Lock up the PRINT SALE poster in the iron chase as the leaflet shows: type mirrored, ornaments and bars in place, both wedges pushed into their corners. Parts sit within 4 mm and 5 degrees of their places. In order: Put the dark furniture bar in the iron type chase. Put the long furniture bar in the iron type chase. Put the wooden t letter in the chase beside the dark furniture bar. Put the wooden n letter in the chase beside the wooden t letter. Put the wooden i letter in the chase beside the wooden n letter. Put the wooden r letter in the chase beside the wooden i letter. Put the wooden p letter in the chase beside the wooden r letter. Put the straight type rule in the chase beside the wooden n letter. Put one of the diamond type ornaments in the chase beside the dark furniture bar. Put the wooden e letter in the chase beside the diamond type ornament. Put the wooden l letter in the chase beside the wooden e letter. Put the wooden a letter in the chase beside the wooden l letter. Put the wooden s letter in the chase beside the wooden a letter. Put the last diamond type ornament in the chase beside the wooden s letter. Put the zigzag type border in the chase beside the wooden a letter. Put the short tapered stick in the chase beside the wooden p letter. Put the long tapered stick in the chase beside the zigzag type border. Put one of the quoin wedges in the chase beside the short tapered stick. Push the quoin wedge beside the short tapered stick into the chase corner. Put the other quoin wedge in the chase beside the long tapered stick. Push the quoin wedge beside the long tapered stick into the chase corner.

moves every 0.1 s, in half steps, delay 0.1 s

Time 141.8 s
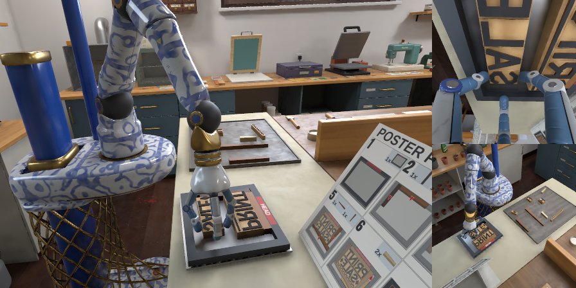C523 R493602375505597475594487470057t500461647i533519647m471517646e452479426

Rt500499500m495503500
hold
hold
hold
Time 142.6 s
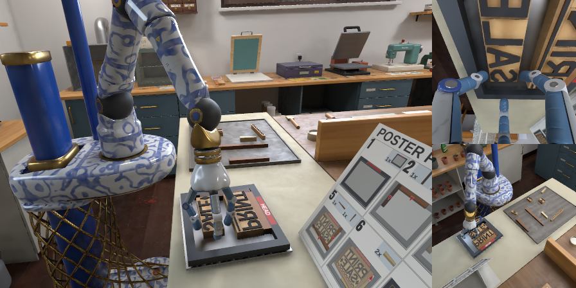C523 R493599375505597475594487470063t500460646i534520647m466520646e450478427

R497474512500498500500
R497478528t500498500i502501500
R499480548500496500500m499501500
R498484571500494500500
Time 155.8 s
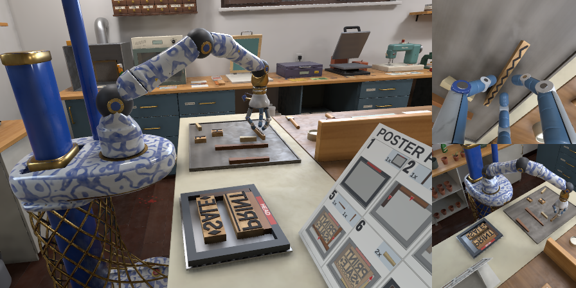C523 R541601541500600500598500520032t500476647i521512647m479512646e484509491

R500512500t500505500i496498500m506497500
Rt500505500i496498500
Rt500505500i496498500m504498500
Ri496498500
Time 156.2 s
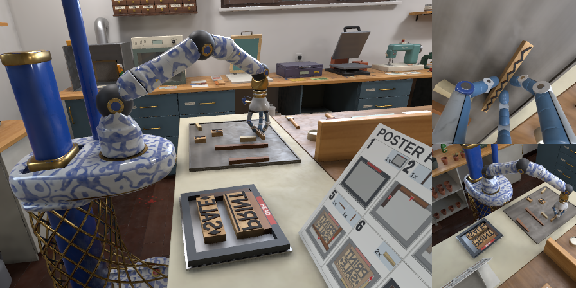C523 R541603541500600500598500520021t500482647i517510647m485509646e484509491

R500500500t500502498i497498498m503498498
Rt500502498m503497498
Rt500505498i496497498m504496498
Ri497497499m503497499
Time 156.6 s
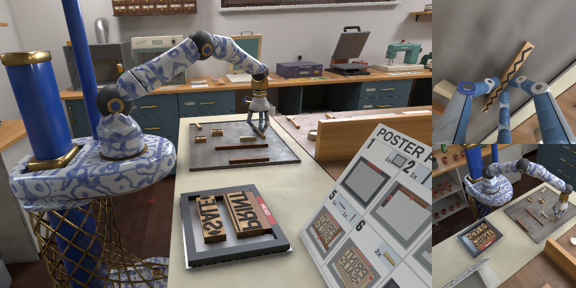C523 R541603541500600500598500520016t500483646i514509646m487508646e484509491

Ri498497500
R500498500
R500490500
R500480500
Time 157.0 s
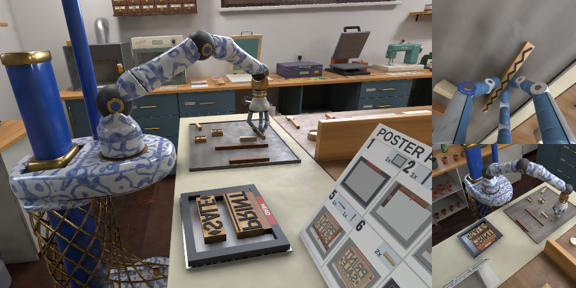C523 R541603541500600500598500520015t500483647i513509646m488508646e484509491

R498468500i499496499m501496499
R498464496
R494468485500508500500
R488476469500518500500
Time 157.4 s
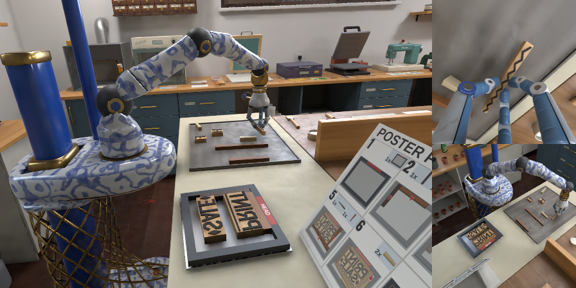C523 R540596541500600500598500519015t500483647i513508646m488508646e482505490

R480482448500532500500
R469486425500544502500
R461490400500556502500
R455492382500568502500e455432443
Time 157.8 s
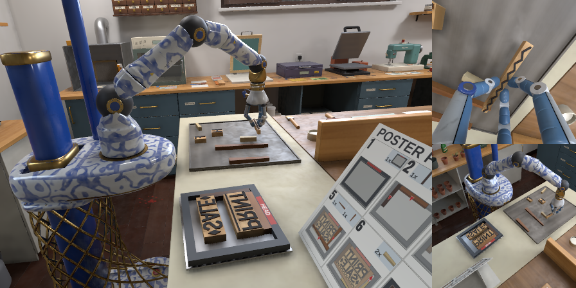C523 R535593528500600500600500493015t500483647i513508646m488508646e476492481

R450494375500574500500e451436443
R449496373498574502500
R450498375498574502500
R450498375500574502500
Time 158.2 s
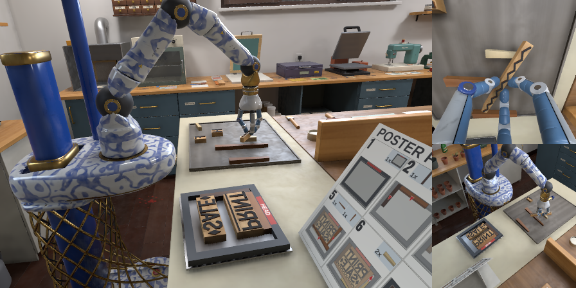C523 R525592501500600500582500442015t500483647i513508646m488508646e465480471

R450498375500574502500
R450498375498574502500
R450498375498574502500
R450496375498574502500
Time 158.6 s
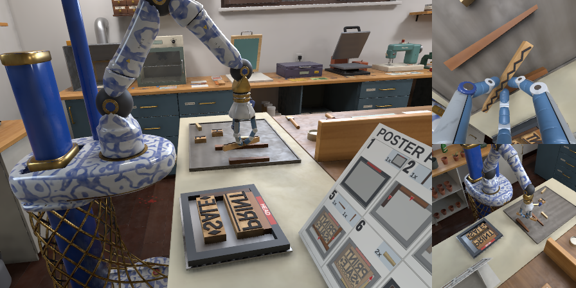C523 R514592474500600501539500408015t500483647i513508646m488508646e455473463

R451498373498574500500
R452498375498574500500
R450498375498572502500
R450498375498572502500
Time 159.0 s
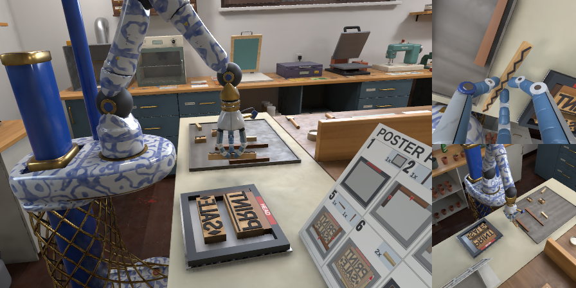C523 R504592447501600501484501401015t500483647i513508646m488508646e448470457

R449498373498574502500
R451498373498574500500
R451498373498574500500
R452498375498572500500
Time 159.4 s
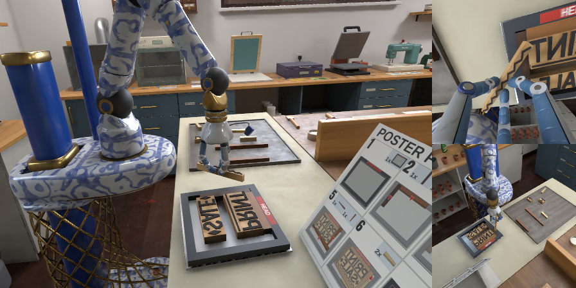C523 R493591421501600501435501424015t500483647i513508646m488508646e446470450

R452500381498570502500
R455502388498566502500
R463506406498554502500e514516460
R472510427498540500500e512516464
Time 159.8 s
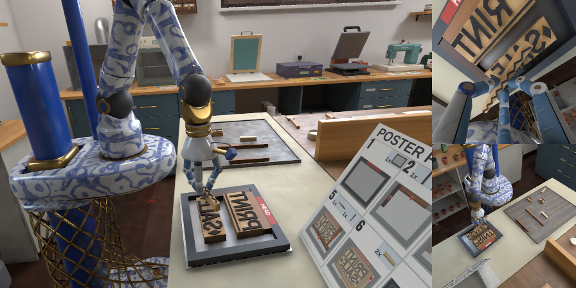C523 R484591396500600501406500465015t500483647i513508646m488508646e449473441

R483512454498526500500e513512476
R491514475498514500500
R497510490
hold
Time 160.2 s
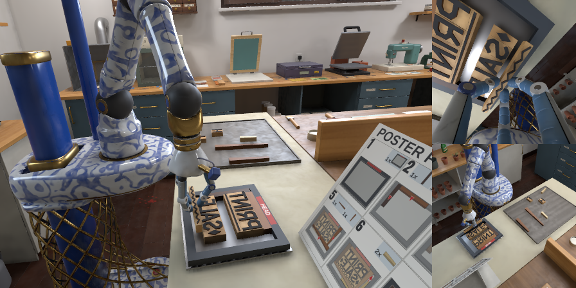C523 R480594387500600501402500482015t500483647i513508646m488508646e452475437

hold
R500506502498500500500
R498514504
R500516504
